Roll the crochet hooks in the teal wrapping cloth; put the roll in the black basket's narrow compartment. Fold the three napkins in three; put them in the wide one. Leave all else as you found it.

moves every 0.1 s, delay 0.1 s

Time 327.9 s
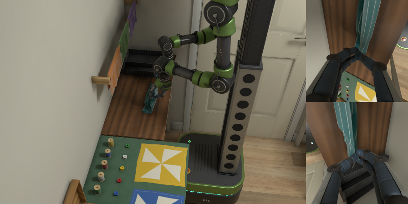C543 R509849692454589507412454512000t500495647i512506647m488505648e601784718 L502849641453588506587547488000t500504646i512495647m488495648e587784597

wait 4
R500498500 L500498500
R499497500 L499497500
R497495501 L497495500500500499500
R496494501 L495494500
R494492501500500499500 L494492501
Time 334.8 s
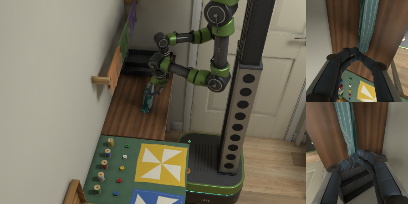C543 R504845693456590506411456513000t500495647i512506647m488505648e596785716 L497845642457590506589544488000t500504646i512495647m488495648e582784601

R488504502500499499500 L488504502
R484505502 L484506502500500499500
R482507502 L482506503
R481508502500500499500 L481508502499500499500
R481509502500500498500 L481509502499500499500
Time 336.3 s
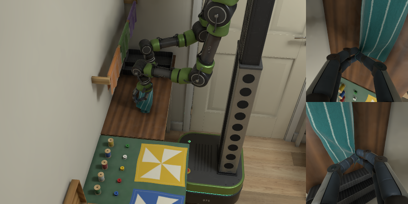C543 R485860696463593505408463512000t500495647i512506647m488505648e573783711 L478860645463593505592537487000t500504646i512495647m488495648e560784611

R495518501 L496519500499500497500
R497517501500500498500 L497517500
R498513500500500498500 L498513500500500498500
R500510500 L499509500
R500505500 L499505500
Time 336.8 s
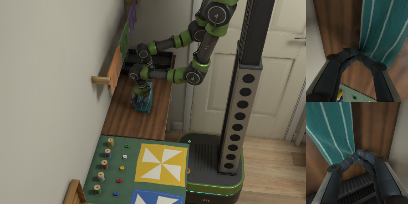C543 R483867696466594505407466512000t500495647i512506647m488505648e567782710 L476867645466594504593534487000t500504646i512495647m488495648e555783613

hold
hold
hold
hold
hold
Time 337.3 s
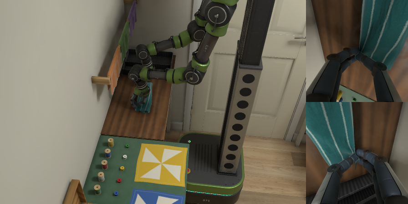C543 R483867696466594505407466512000t500495647i512506647m488505648e567782710 L476867645466594504593534487000t500504646i512495647m488495648e555782613

hold
hold
hold
hold
hold
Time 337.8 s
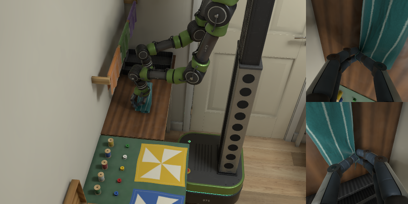C543 R483867696466594505407466512000t500495647i512506647m488505648e567782710 L476867645466594504593534487000t500504646i512495647m488495648e555782613

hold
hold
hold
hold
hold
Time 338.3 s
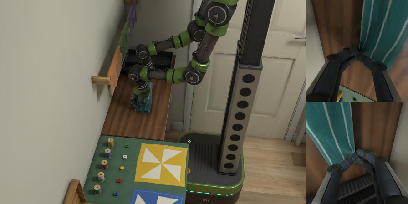C543 R483867696466594505407466512000t500495647i512506647m488505648e567782710 L476867645466594504593534487000t500504646i512495647m488495648e555782613

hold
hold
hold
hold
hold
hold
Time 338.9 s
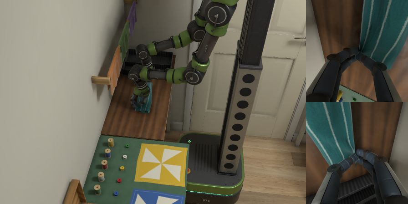C543 R483867696466594505407466512000t500495647i512506647m488505648e567782710 L476867645466594504593534487000t500504646i512495647m488495648e555782613

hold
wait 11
R501502500499500499500 L501502500500500499500
R501504500499500498500 L501504500500500498500
R501505501499500497500 L501505500500500497500
R501505501 L501505500500500497500
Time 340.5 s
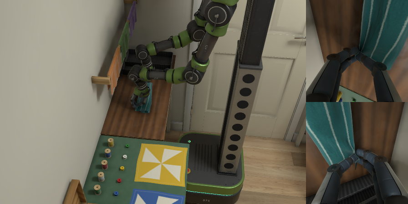C543 R483869696468595504406467513000t500495646i512506647m488505648e565781710 L476869645468595504594532487000t500504646i512495647m488495648e553782613

R501504500500501498500
hold
hold
hold
hold
L501500500
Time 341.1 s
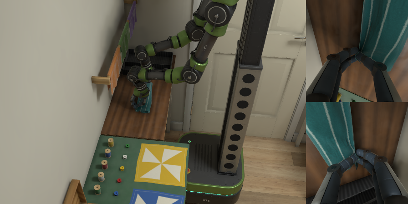C543 R483870696470595504406469513000t500495646i512506647m488505648e564781710 L476870645470595504594531487000t500504646i512495647m488495648e552782614

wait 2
R499499501 L500499500i500511495m500514494
R498498501t500508495i500494497m500493496 L498499501t500492495i500505497m500507496
R496498501500499500500t500494498i500506499m500506498 L495498501t500506498i500493499m500494498
R494497501t500484499i500514499m500515499 L493497501t500516499i500485500m500486499
R491496501500499501500t500482500i500515500m500517499 L491496501500500501500t500518500i500484500m500483499
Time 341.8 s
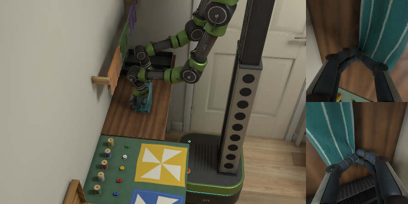C543 R482869696470595504406469513003t500490645i512511646m488509646e563781709 L475869645470595504594531487003t500510645i512489646m488491646e551781614

R490495502 L490496501500500502500m500487500
R490495502500500502500t500495500i500505500m500506500 L490495502500500503500t500505500i500495500m500494500
R491494501500500503500i500501500m500501500 L491494501500500503500
R493492501501500504500 L493492501500500503500
R496490501 L496490501500500503500
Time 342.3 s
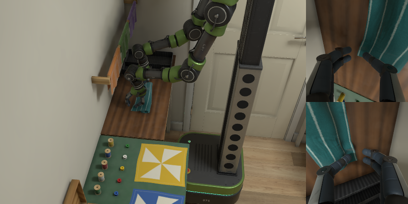C543 R478867697467594504407466512026t500478645i512521646m488521646e561780709 L471867646467594504593534487026t500522645i512479646m488479646e549781615

R498489500501500503500 L499489500500500503500
R500488500500500503500 L500488500501500504500
R501487500500500504500 L501487500
R501487500 L501486500501500503500
R501488500500500503500 L501488500500500503500
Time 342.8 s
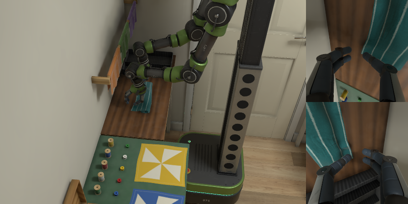C543 R477863697463593505408462512026t500478645i512521646m488521646e564781710 L470863646463593505592538487026t500522645i512479646m488479646e552782614

R501489500500500503500 L501489500500500503500
R501491500 L501491500
R501493500 L501493500500500502500
hold
hold
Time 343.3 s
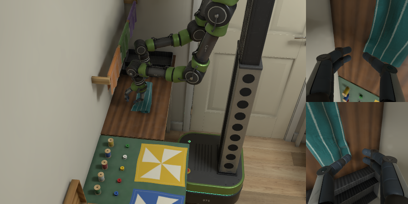C543 R477859697460592505409460512026t500478645i512521646m488521646e567782710 L470859646460591505591541487026t500522645i512479646m488479646e555782613

hold
hold
R503498497t500491500i500509500m500509500 L502498497501499500500
R506497494500500499500t500483500i500517500m500518500 L504496494
R509495489500500498500t500476500i500524500m500524500 L506494489502497500500
R512493485500501497500t500480500i500521500m500521500 L508491485502496501500
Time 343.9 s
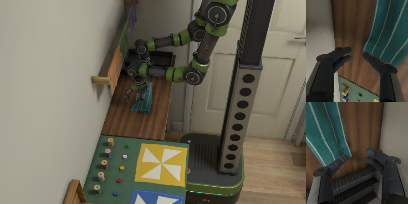C543 R478859696461592505409461512057t500462646i512536647m488536647e567782710 L471859644460591506591541489026t500522645i512479646m488479646e556783612

R515491481500501495500m500513500 L510489480503495501500
R516491478500500494500 L511488477503494501500
R517492476500500494500 L511487476503494501500
R515494475499500494500 L512487475503493501500
R514498474499500493500 L513488475503493501500
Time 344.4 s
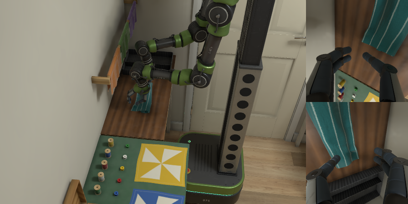C543 R484856687468595505406468513081t500450646i512549647m488549647e568782708 L475854635458591506591542498027t500522645i512479646m488479646e564784608

R513500473499500492500 L513488476503493502500
R511503472499500492500 L515490476503493501500
R511504471499500491500 L516491476503493501500
R510505471498500491500 L517493476503493501500
R509506472498500492500 L518495476504493501500
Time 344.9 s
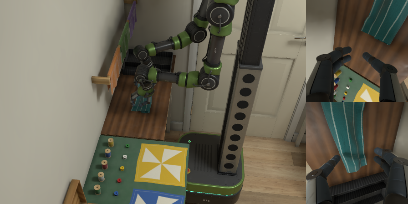C543 R489857675479598504403479513082t500450646i512549647m488549647e563780704 L480850625456590506590543509026t500522645i512479646m488479646e574785605

R508510476498500493500 L519496477504493501500
R507513480499500494500 L519496478504493502500
R505516486 L518496479503494501500
R504517492 L516496481502495501500
R502515496499500499500 L513497485502496501500
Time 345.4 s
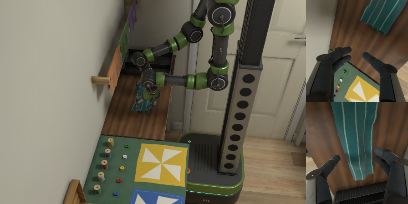C543 R491862667487599503402486514082t500450646i512549647m488549647e557778700 L487848616454589507588544520026t500522645i512479646m488479646e583784604

R501512499 L510498490501497501500
R501507500 L506499494
L503499497500499500500
R501501500500500500500
hold
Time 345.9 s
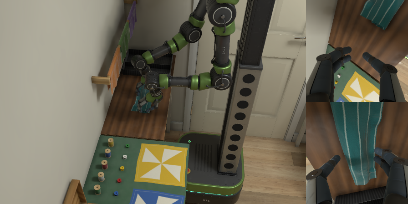C543 R491866667487599502402487514082t500450646i512549647m488549647e556777700 L489848613454588507587544522026t500522645i512479646m488479646e586784605

hold
hold
R501499501
hold
L501499501
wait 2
R501502500500500499500 L502499501
R501505500
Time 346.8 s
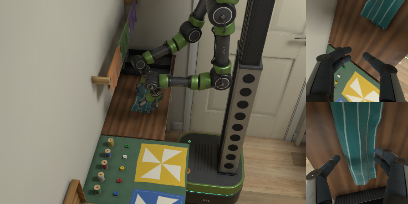C543 R491866667487599502402487514082t500450646i512549647m488549647e555777699 L489848613454588507587544522026t500522645i512479646m488479646e586784605

R501510501500500498500
R502514501499500497500
R501513501
R501510501499500498500
hold
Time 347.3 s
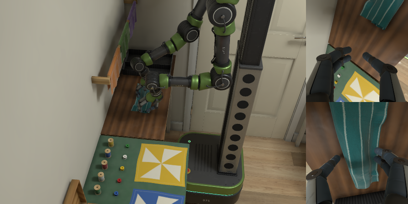C543 R492870667491600501401490514082t500450646i512549647m488549647e551775698 L490848613454588507587544522026t500522645i512479646m488479646e586784605

hold
hold
hold
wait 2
Rt500505500i500495500m500495500
hold
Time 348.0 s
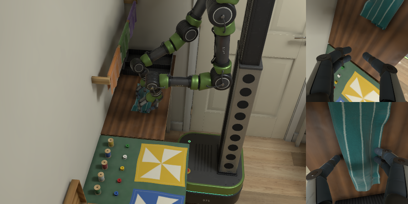C543 R492871667491600501401491514080t500451646i512548647m488548647e550775698 L490848613454588507587544522026t500522645i512479646m488479646e586784605

R502500500t500505500i500495500m500495500
Rt500505500i500495500m500495500
Rt500505500i500495500m500495500
Rt500505500i500495500m500495500
Rt500505500i500495500m500495500
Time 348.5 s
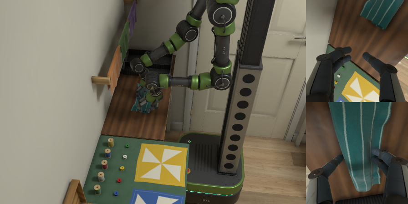C543 R492872667491600501401491514064t500459646i512540647m488540647e551775698 L490848613454588507587544522026t500522645i512479646m488479646e586784605

Rt500505500i500495500m500495500
Rt500505500i500495500m500495500
Rt500505500i500495500m500495500
Rt500505500i500495500m500495500
Rt500505500i500495500m500495500
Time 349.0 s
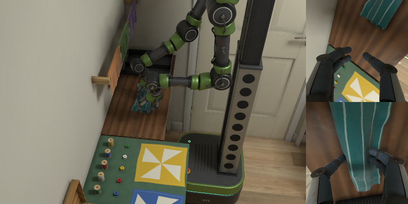C543 R492872667491600501401491514051t500466646i512533647m488534647e551775698 L490848613454588507587544522026t500522645i512479646m488479646e586784605

Rt500505500i500495500m500495500
Rt500505500i500495500m500495500
Rt500506500i500495500m500495500
Rt500506500i500495500m500495500
Rt500506500i500494500m500495500
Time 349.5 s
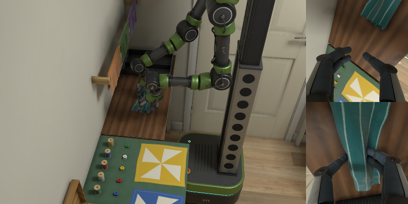C543 R492872667491600501401491514038t500473646i512527647m488529647e551775698 L490848613454588507587544522026t500522645i512479646m488479646e586784605

Rt500506500i500494500m500495500
Rt500506500i500494500m500494500
Rt500507499i500494499m500494499
Rt500502499i500493499m500494499
Rt500502499i500496499m500493499
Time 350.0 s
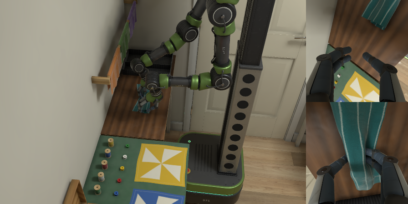C543 R492872667491600501401491514032t500475647i512524647m488525647e551775698 L490848613454588507587544522026t500522645i512479646m488479646e586784605

Ri500498499
Rt500503499
Rm500494499
Rt500502499m500497499
Rt500505498i500497499m500496499
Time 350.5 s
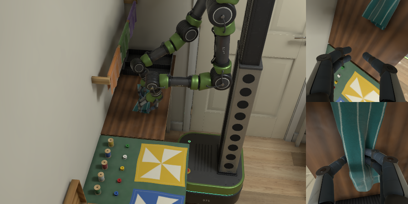C543 R492872667491600501401491514031t500474646i512523647m488522647e551775698 L490848613454588507587544522026t500522645i512479646m488479646e586784605

Rt500508497i500494498m500494498
Rt500511497i500493498m500492498
hold
Rt500507498
Ri500494499
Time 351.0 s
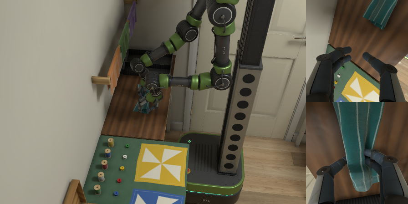C543 R492871667491600501401491514024t500479644i512521646m488520646e551775698 L490848613454588507587544522026t500522645i512479646m488479646e586784605

hold
Rt500506499m500494498
R502500500
hold
Rt500507498m500494498
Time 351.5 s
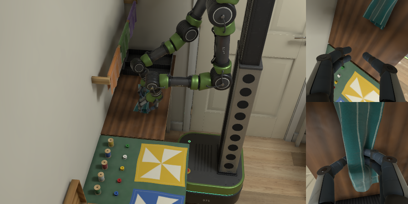C543 R492871667491600501401491514023t500480644i512520646m488519646e551775698 L490848613454588507587544522026t500522645i512479646m488479646e586784605

hold
Ri500494498
R501500501
hold
hold
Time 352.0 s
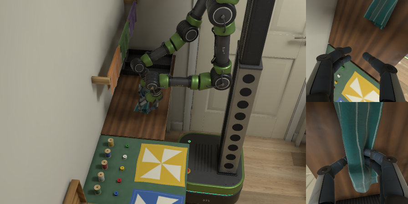C543 R492871667491600501401491514022t500480644i512520646m488519646e551775698 L490848613454588507587544522026t500522645i512479646m488479646e586784605

hold
hold
hold
hold
hold
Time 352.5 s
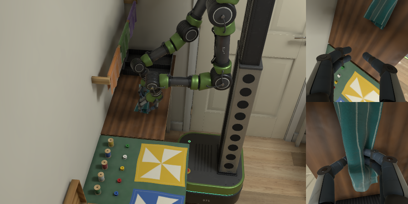C543 R492871667491600501401491514022t500480644i512520646m488519646e551775698 L490848613454588507587544522026t500522645i512479646m488479646e586784605

hold
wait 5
R501497500
R501493500501500501500
R501488500501500502500
R500484501501501503500
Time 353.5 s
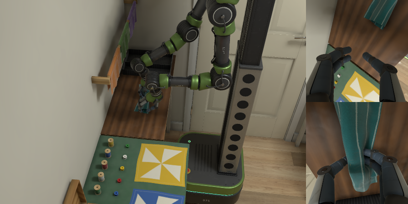C543 R492870667491600501401491514022t500480644i512520646m488519646e552776698 L490848613454588507587544522026t500522645i512479646m488479646e586784605

R500483502500503503500
R500483503500505503500
R500484504500507502500i500495499m500495499
R500486505500508501500i500495499
R501488506500510500500m500495499
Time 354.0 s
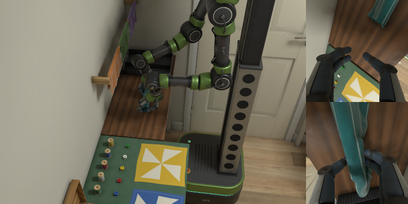C543 R492864668487599503403487519018t500482644i512519646m488517646e558778701 L490848613454588507587544522026t500522645i512479646m488479646e586784605

R501490506500511500500t500505499
R501490507500512500500
R500491507500512499500i500494499
R501491507500512499500
R501492507500512499500t500506498
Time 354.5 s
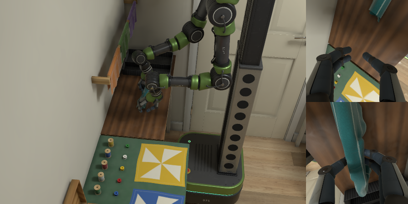C543 R492860670489599505407488535018t500482644i512519646m488517646e560779703 L490848613454588507587544522026t500522645i512479646m488479646e586784605

R501492507499512500500m500495498
R500492507499513500500
R500491507499513500500
R501492507500512499500
R501493507500512499500m500495499
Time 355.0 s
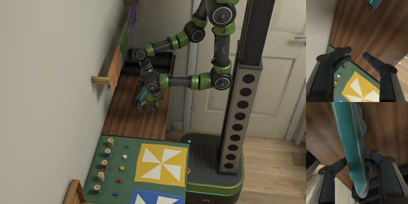C543 R491857673490599506415489551018t500482644i512519646m488517646e562780705 L490848613454588507587544522026t500522645i512479646m488479646e586784605

R500494508500512499500
R499494508500512499500
R499495509499512499500
R499496509499512499500
R499497510499513499500
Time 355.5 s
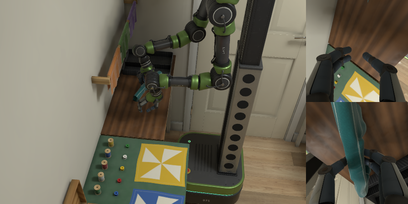C543 R491855676493600507424490564018t500482644i512519646m488516646e564781707 L490848613454588507587544522026t500522645i512479646m488479646e586784605

R499498510500513499500
R499499511500512499500
R499499511500512499500
R499499511499512499500i500494498
R499499511499512499500
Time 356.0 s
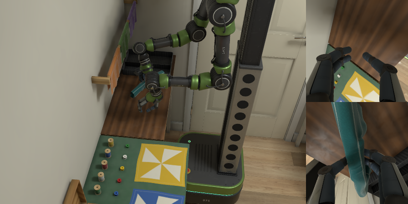C543 R490854680496600507437492577018t500482644i512519646m488516646e565781709 L490848613454588507587544522026t500522645i512479646m488479646e586784605

R499498511499512499500
R498498510500512499500
R498498510500513499500
R499499511500513499500
R499499511499512499500
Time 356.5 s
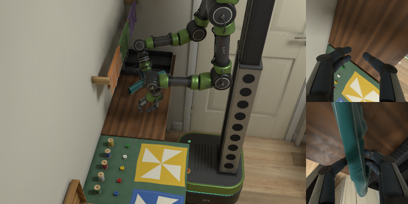C543 R489854685499600507451493587017t500482644i512518646m488516646e566782710 L490848614454588507587544522026t500522645i512479646m488479646e586784605

R499499511499512499500
R499499511499512499500
R499499511500512499500
R499499511500512499500
R499498510500512499500
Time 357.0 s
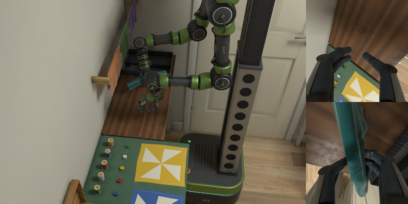C543 R489854689502600506467495594017t500483644i512518646m488516646e567782712 L490848614454588507587544522026t500522645i512479646m488479646e586784605

R499498510500513499500
R498498512499513499500
R498499514499512499500
R498500516499512500500
R498500517499512500500
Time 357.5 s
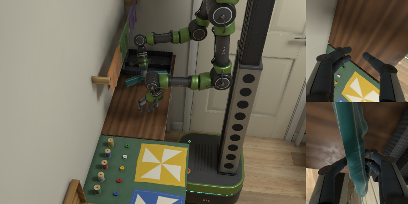C543 R488854694504600504483496599017t500483644i512518646m488516646e568782713 L490848614454588507587544522026t500522645i512479646m488479646e586784605

R499500519499512500500
R499500521499512500500
R499500523499512500500
R498501524499512500500
R498501523499511500500
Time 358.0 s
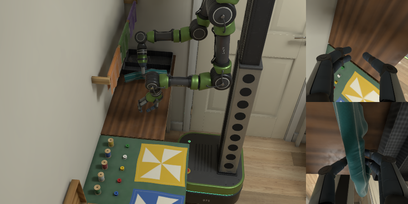C543 R487854702505600502501498600017t500483644i512518646m488516646e569783715 L490848614454588507587544522026t500522645i512479646m488479646e586784605

R499501521499510500500
R499500516499508500500
R500499512499506500500
hold
hold
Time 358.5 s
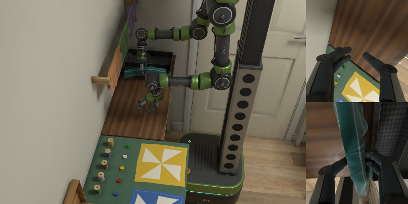C543 R486855709506600500513500599017t500483644i512518646m488516646e570783717 L490848614454588507587544522026t500522645i512479646m488479646e586784605

hold
hold
hold
hold
Ri500495499
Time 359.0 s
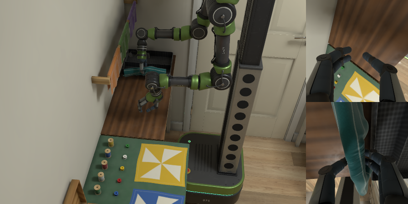C543 R486854710506600499514500599015t500484644i512517646m488515646e570783717 L490848614454588507587544522026t500522645i512479646m488479646e586784605

Rt500505499m500496499
hold
Ri500495499
Rt500505498m500495498
Rt500506498
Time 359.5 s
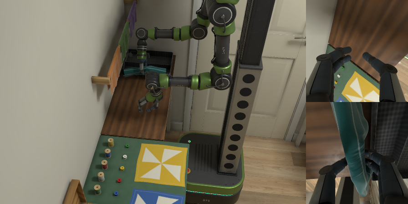C543 R486854710506600499514500599014t500484644i512516646m488515646e570783717 L490848614454588507587544522026t500522645i512479646m488479646e586784605

Ri500494498
hold
hold
hold
hold
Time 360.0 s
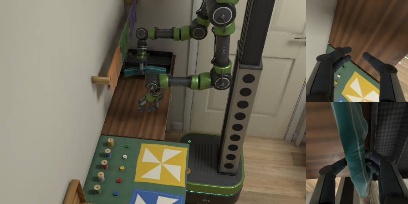C543 R486854710506600499514500599014t500484644i512516646m488515646e570783717 L490848614454588507587544522026t500522645i512479646m488479646e586784605

hold
hold
hold
hold
hold
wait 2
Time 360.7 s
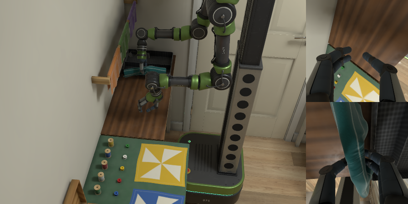C543 R486854710506600499514500599014t500484644i512516646m488515646e570783717 L490848614454588507587544522026t500522645i512479646m488479646e586784605

hold
hold
hold
R501500501500500501500
R501500503500501502500
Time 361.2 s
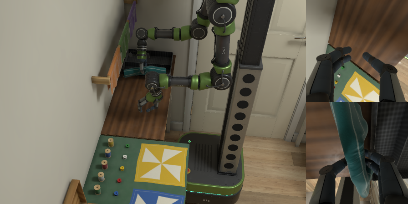C543 R486854710505600499514500599014t500484644i512516646m488515646e570783717 L490848614454588507587544522026t500522645i512479646m488479646e586784605

R501500506501501504500
R502500508501502505500
R503501509501502506500
R503502510501502507500
R502501511501502508500
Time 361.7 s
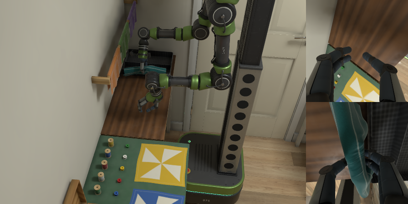C543 R487855713499600500516500599014t500484644i512516646m488515646e574783717 L490848614454588507587544522026t500522645i512479646m488479646e586784605

R502501512501502508500
R503502513501502507500
R502501513502501507500
R503502514501501506500
R503501514501501505500
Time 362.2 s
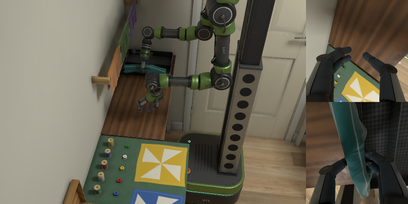C543 R487856718489599502518500598014t500484644i512516646m488515646e579784716 L490848614454588507587544522026t500522645i512479646m488479646e586784605

R503501515
R503501516
R503501517
R503500517
R503500517
